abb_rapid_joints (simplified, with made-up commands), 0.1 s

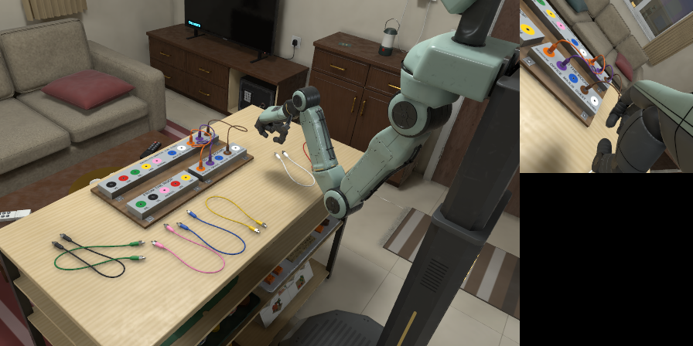R joints 12 15 129 0 -102 -21, 580 -107 155, 6 -24 -97, 100 7 4, 11, tips 22 35 129, 24 78 131, 8 52 89, -13 48 80. Torso joints 594. Base. Camera -179 964 931, 49 -65 -58, -76 -64 9
MoveAbsJ [12.3,14.9,128.9,-0.4,-102.2,-21.2], v10, fine, tool0;
g_MoveTo 10.8;
Set_thumb [22.3,35.1,128.6];
Set_index [23.5,77.6,130.9];
Set_middle [7.7,52.5,89.4];
Set_ring [-13.3,48.4,79.5];
Set_torso [593.5];
Set_base [0.0,0.0,0.0];

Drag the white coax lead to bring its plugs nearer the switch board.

MoveAbsJ [22.0,10.4,131.1,11.2,-103.1,-23.0], v500, fine, tool0;
Set_thumb [22.7,35.4,129.2];
Set_index [23.4,77.8,131.0];
Set_middle [7.7,52.6,89.6];
Set_ring [-13.3,48.4,79.6];
